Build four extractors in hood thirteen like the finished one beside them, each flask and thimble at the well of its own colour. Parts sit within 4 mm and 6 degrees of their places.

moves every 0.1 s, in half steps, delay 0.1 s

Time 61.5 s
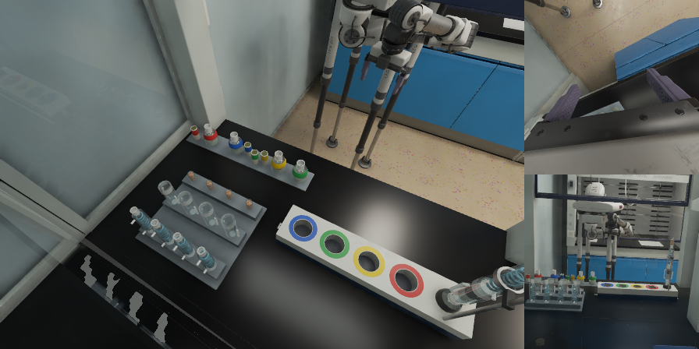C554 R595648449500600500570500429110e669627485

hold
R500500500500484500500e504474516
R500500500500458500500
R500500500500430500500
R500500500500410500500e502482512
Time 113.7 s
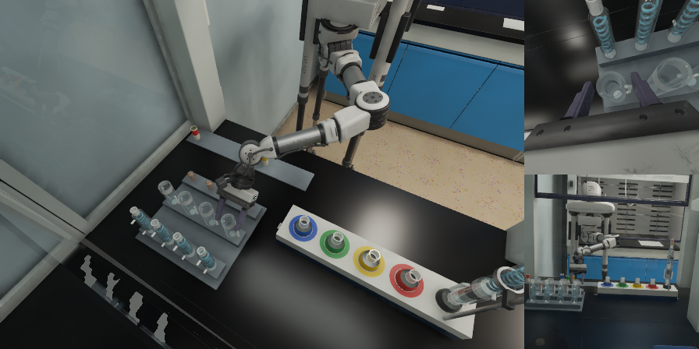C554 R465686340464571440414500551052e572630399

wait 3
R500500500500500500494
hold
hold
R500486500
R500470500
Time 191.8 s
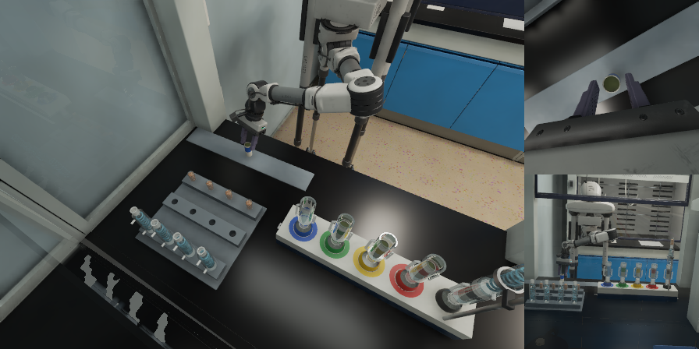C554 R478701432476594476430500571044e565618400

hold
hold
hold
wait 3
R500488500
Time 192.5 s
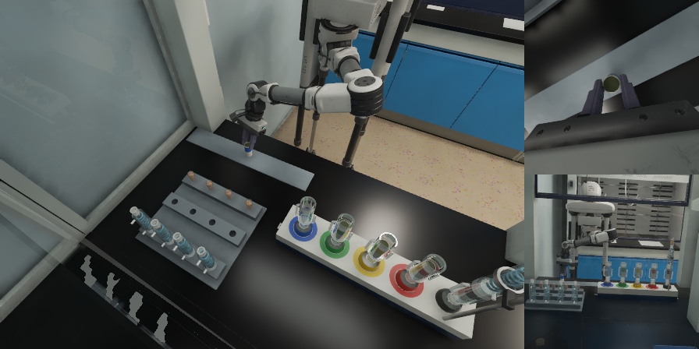C554 R478700432476594476430500571027e565618400

R500472500
R502450496
R506432488
R517422466500496500500
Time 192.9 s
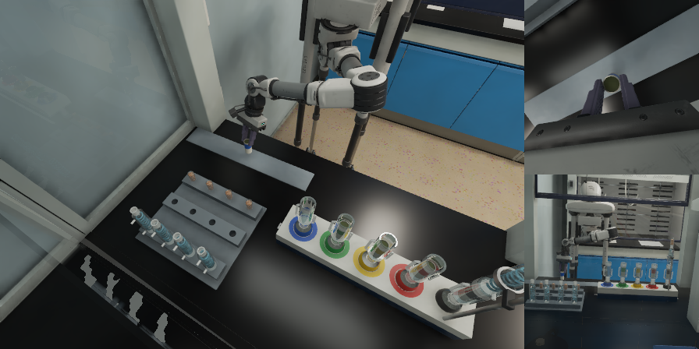C554 R478691431476594476430500571027e568613401

R528420445500494500500
R536426427500492500500
R540430421500490500500
R542436415500488500500
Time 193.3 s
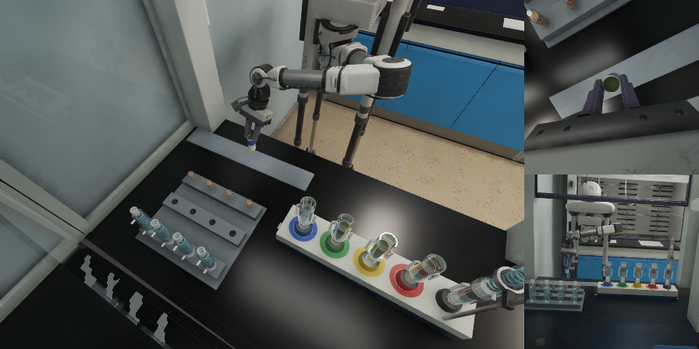C554 R485676417478594475426500567027e583607406

R544438413500488500500
R544442411500488500500
R544442411500488500500
R544444411500488500500
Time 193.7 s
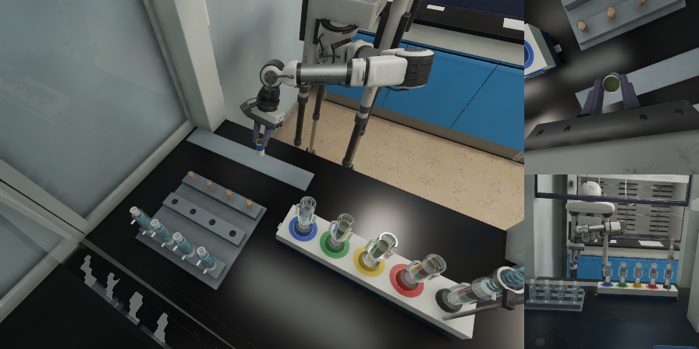C554 R494664399480594473420500561027e596605411

R546444411500486500500
R546448409500486500500e528504513
R546448409500488500500e520528499
R547450407500488500500e512530494
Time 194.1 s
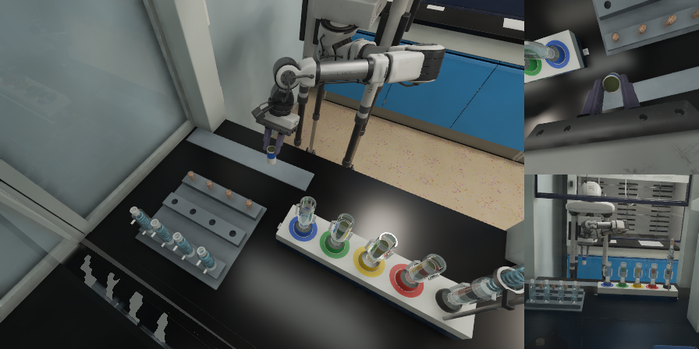C554 R503653380482594472415499553027e602606413

R547450407498486500500e506508500
R549452407498486498500
R549454407498486498500
R549460405500488500500
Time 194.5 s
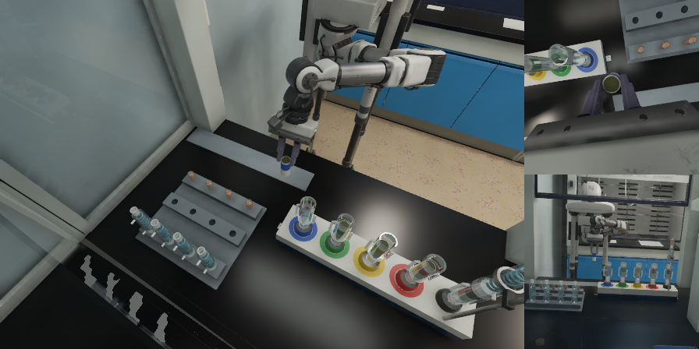C554 R513643361485594471411500545027e602606413

R547464405500488500500
R544472413498490500500
R536482427498492500500
R525496449
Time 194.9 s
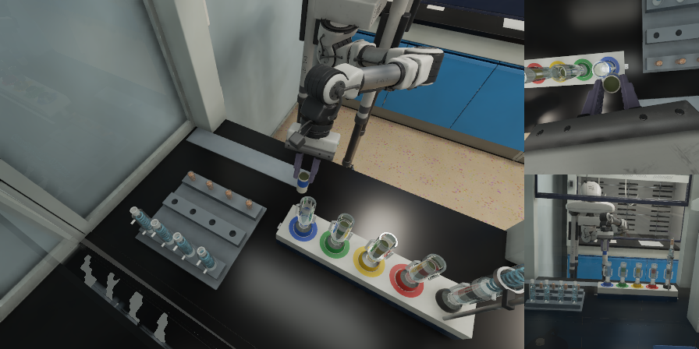C554 R522637344487594470408500539027e600606412

R517506466
R508508484
R502502494
hold
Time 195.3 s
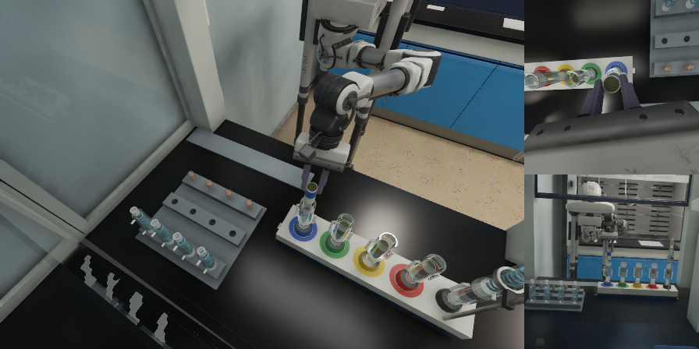C554 R524638339487594469407500538027e599607411

hold
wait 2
R500510500
R500522500
R500534500
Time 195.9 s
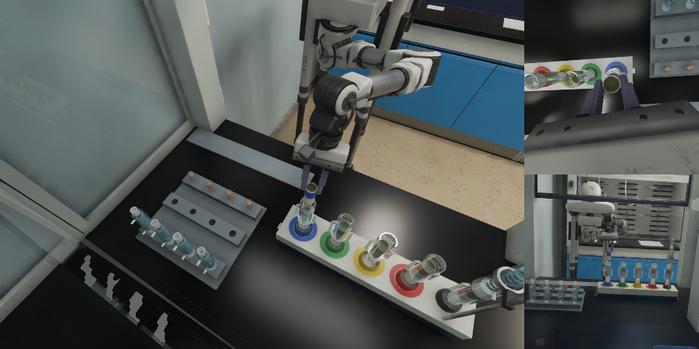C554 R524641339487594469408500538027e600607411

R500538500
R500540500
R500542500
R500538500
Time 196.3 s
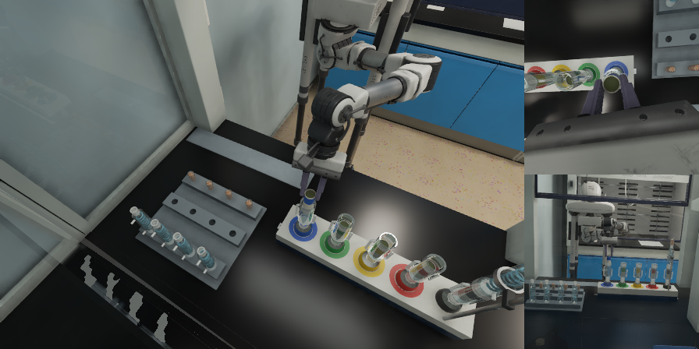C554 R524648339487594469408500538027e601611411

R500534500
R500524500
R500518502
R500510500
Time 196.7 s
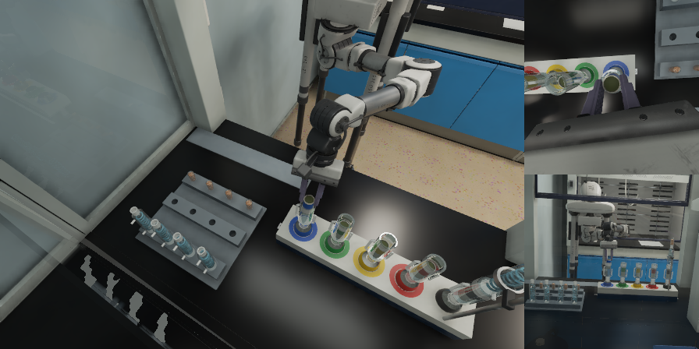C554 R524654339487594469408500538027e602614411

R500504500
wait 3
R500500500500500500509
hold
hold
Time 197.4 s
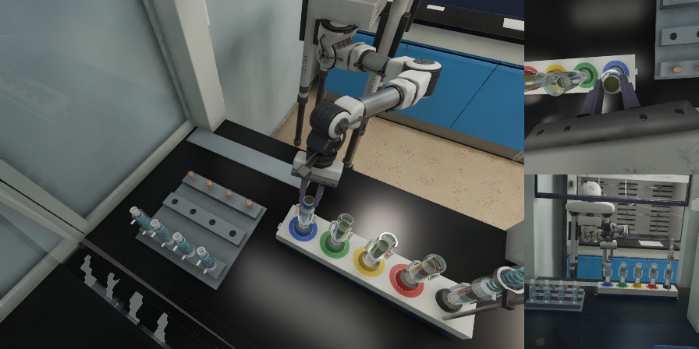C554 R524654339487594469408500538027e602614411

hold
hold
hold
hold
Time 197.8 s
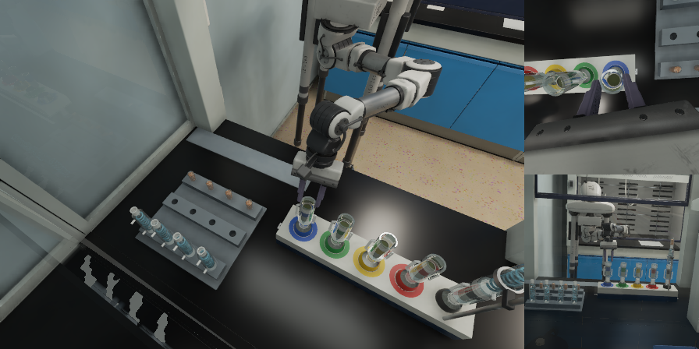C554 R524654339487594469408500538036e602614411

hold
R498488500
R494476498498500500500
R474468491494502502500
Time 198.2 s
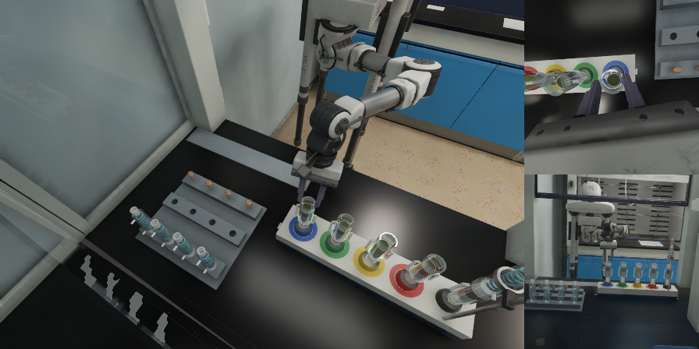C554 R523653339487594469407500538036e602613411

R448474485490504504500
R421492476484506506500
R401510471478506509524
R393526473476508511500
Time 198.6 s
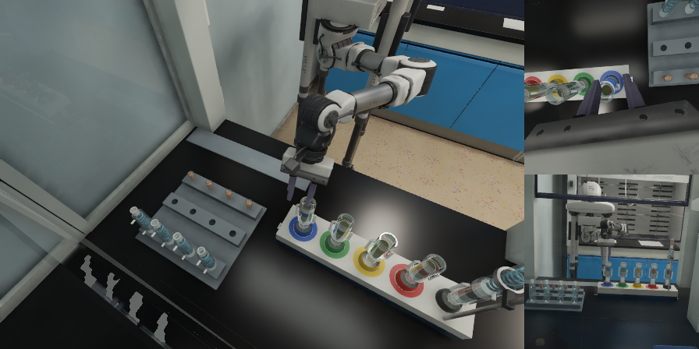C554 R512649336484591462409501541036e593612407

R393536475476508511500
R395546477476508511500
R397552477476506513500
R400556481476506513500
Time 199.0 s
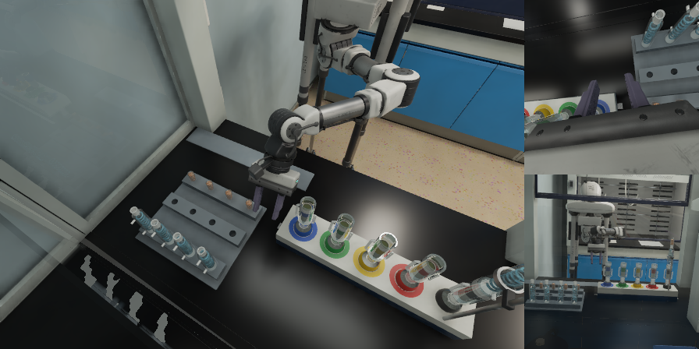C554 R490657331474582448411501545058e583618402

R402558481478506511500
R404562483480506511500
R408564484482506512500
R416564484486506510500
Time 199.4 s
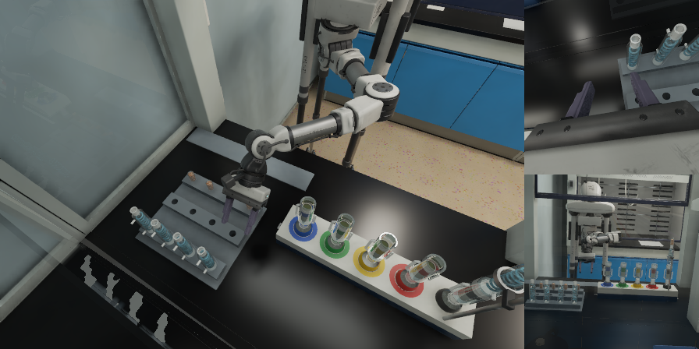C554 R470669327466571438413500549060e571627399

R428558484488504508500
R448546487
R470530489
R488512494
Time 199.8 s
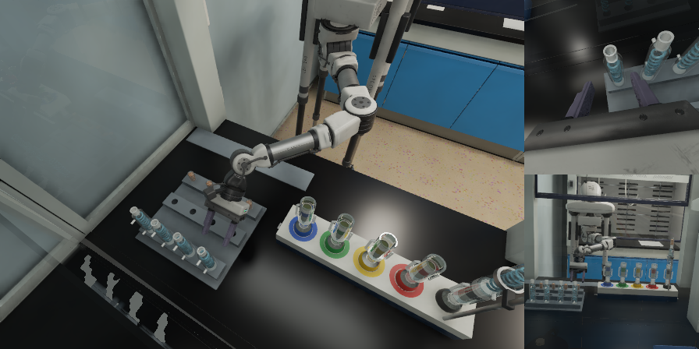C554 R456680324461565435414500551060e562635398

hold
hold
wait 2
R496508492
R490516484
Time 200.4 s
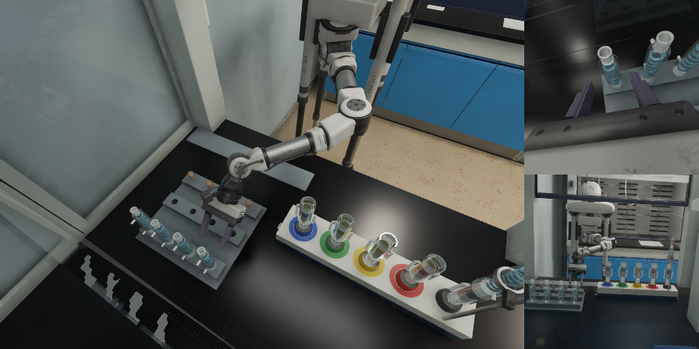C554 R455681323461565435414500551060e561635398

R485526476
R481532467
R479534463
R479534467
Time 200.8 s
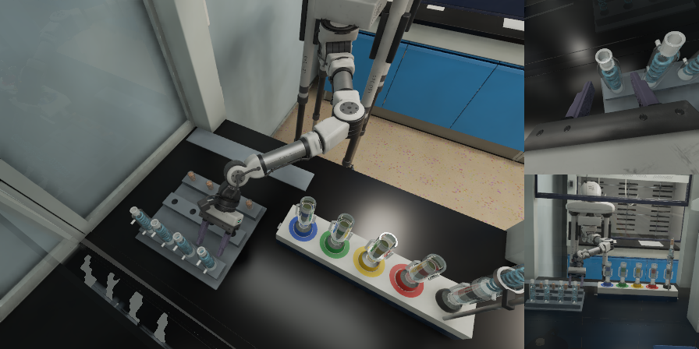C554 R452686318461565435414500551060e554639399

R485524476
R490518482
hold
hold
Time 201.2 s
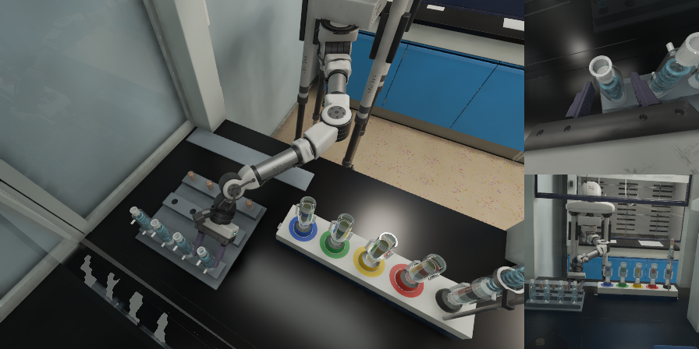C554 R450691313461565435414500551060e548642399

R500500500
R500500500500500500473
hold
hold
hold
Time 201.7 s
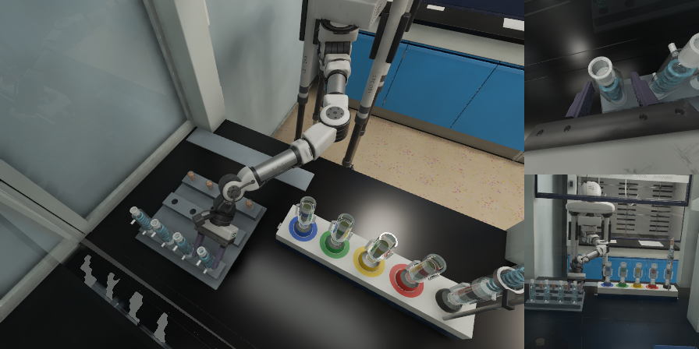C554 R449691313461565435414500551060e548642399

hold
hold
hold
R500500500498500500493
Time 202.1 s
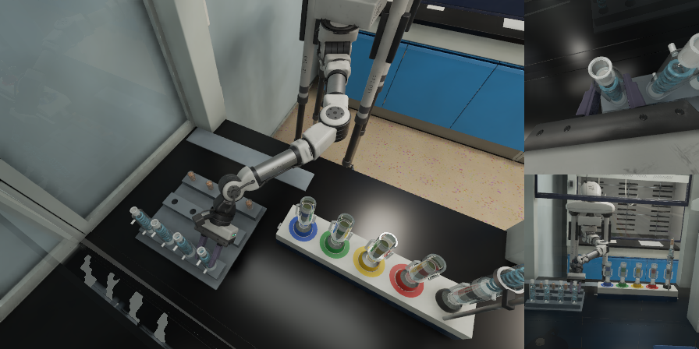C554 R449691313461565435414500551038e548642399

hold
R500500500500500500500
hold
hold
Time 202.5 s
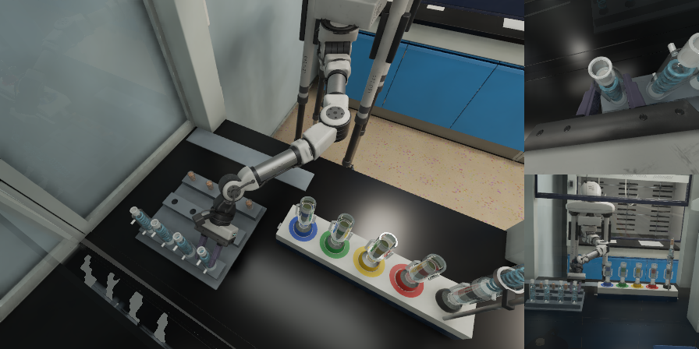C554 R449691313461565435414500551037e548642399

R500486498
R500470498
R500446500
R500432502
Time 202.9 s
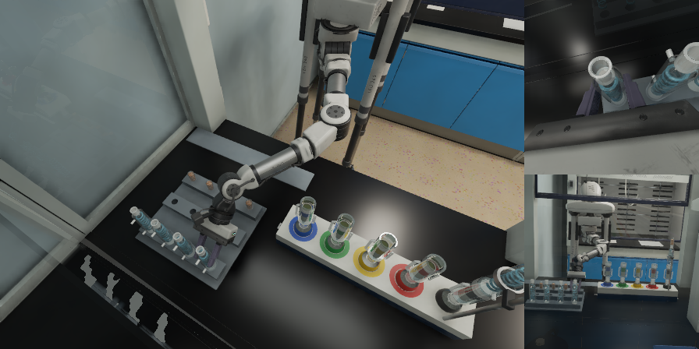C554 R449686313461565435414500551037e549639399

R500436500
R500456500
R500478500
hold
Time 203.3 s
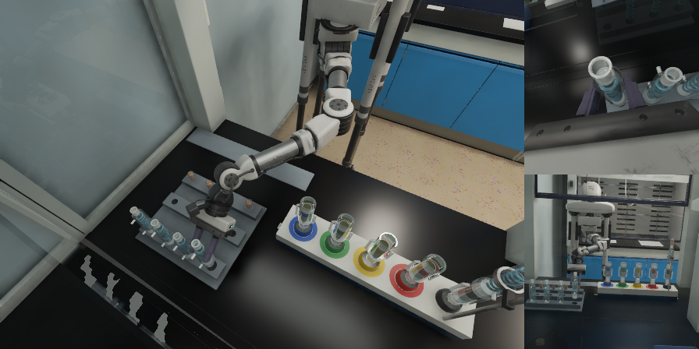C554 R449676313461565435414500551037e549635399

hold
hold
R500488500
R504472498
R518448494
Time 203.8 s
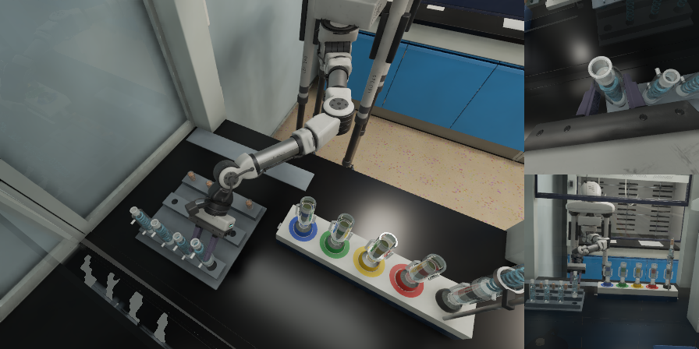C554 R449674313461565435414500551037e549633399

R540434491
R568430488
R588438484
R601448481
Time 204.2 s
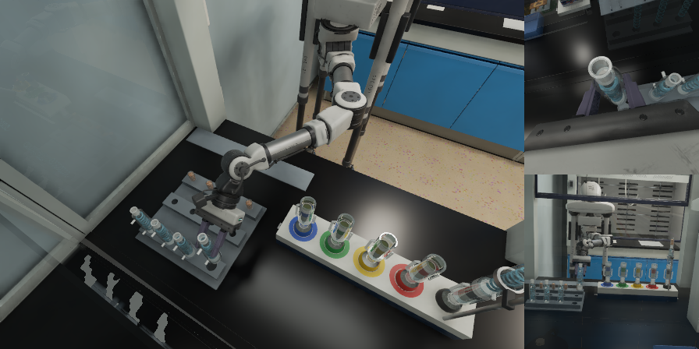C554 R462661310461565434414500551037e560627399

R605454481
R607458481
R609460481
R609464483
